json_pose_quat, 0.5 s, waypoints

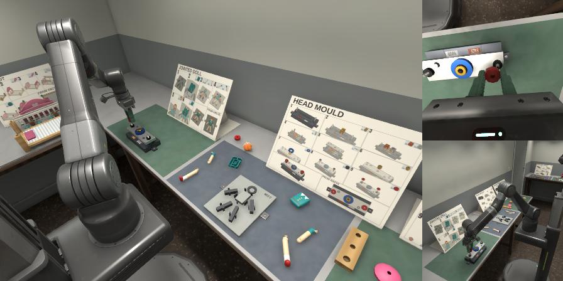R 384 524 108, 0 -1 -100, 5 100 -1, 28. Base. Camera 35 -532 687, 50 62 -60, 72 -69 -11
{"arm": {"position": [0.384, 0.524, 0.108], "rotation": [0.000, -0.023, -1.000, 0.003], "gripper": 0.028}, "base": [0.000, 0.000, 0.000]}

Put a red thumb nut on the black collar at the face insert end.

{"arm": {"position": [0.380, 0.534, 0.103], "rotation": [-0.001, -0.004, -1.000, 0.000], "gripper": 0.000}}
